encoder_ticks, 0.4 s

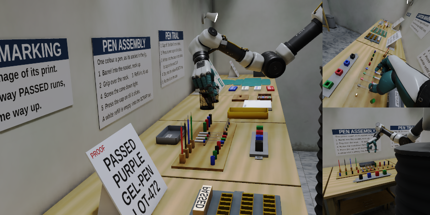R joints 40 21 80 63 -104 -34, 534 -238 182, -23 23 -95, 59 80 5, 28, tips 15 16 125, 16 74 126, 6 44 74, -10 40 66, -21 39 60. Torso joints 398. Base. Camera 1095 922 394, -28 -94 -20, -95 30 -5
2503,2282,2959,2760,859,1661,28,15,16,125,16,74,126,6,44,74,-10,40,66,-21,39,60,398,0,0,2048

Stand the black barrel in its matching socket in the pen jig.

2505,2286,2965,2764,859,1663,9,15,28,125,16,62,125,6,44,74,-10,40,66,-21,39,60,375,0,0,2048
